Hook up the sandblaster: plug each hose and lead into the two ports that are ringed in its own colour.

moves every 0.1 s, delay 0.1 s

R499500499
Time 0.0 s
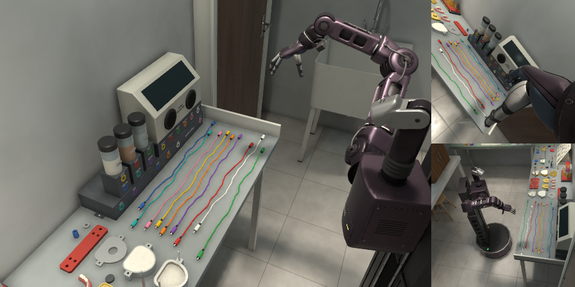C538 R564644534500600500401500516081t513490603i518589604m503590605r489590602l476588586e644623506

Rm500499500
Ri498500500m500484499r500491501l500498501
Ri496500500m500463488r500464495l502480506
Ri496500500m501453468r502446473l505455497
Ri497500500m502464463r502456456l506448473
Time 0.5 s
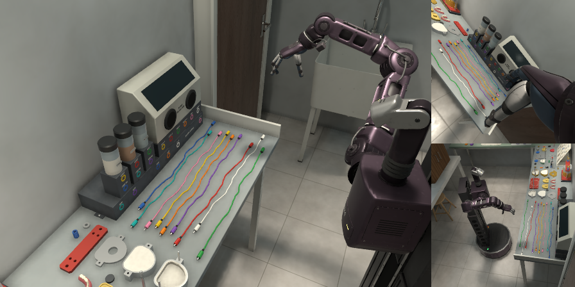C538 R564644534500600500401500516069t513490603i514589604m504553593r489554597l478566591e644623506

Rm502483472l504466460
Rm501496488
Rm500499494l500500487
Rt500501500i500499500m500500496r500501495l500501495
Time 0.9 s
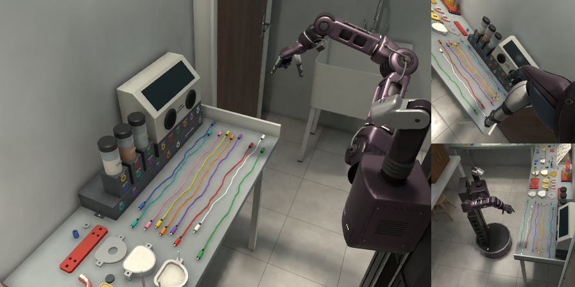C538 R564644534500600500401500516061t513489603i513589604m505537566r491533560l482532553e644623506

R497502497t500512501i500489501
R494505494t500514501i500486501
R494505494t500514501i500485501
R496502496t500512500i500487500
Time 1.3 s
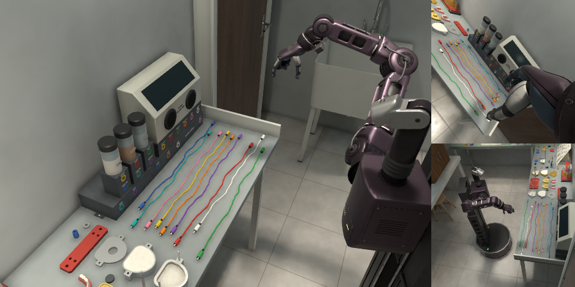C538 R563646532500600500401500516043t513501604i513577605m505537562r491534555l482533550e644623506

Rt500513500i500487500
Rt500513500i500488500
Rt500511500i500488500
Rt500508500i500495500
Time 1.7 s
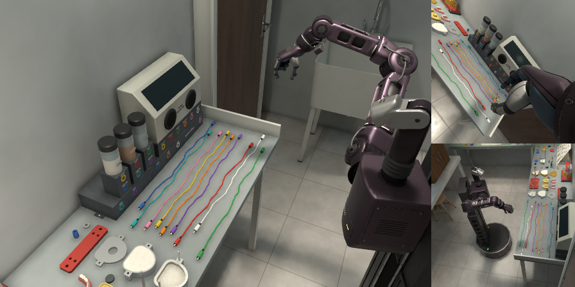C538 R562646532500600500401500516021t513516605i513561605m505537562r491534555l482533550e643623506

Rt500502500i500495500
R499500498t500503500
Rt500503499i500496499
R499499498t501514496i502487496m500500498r500500498l501500499
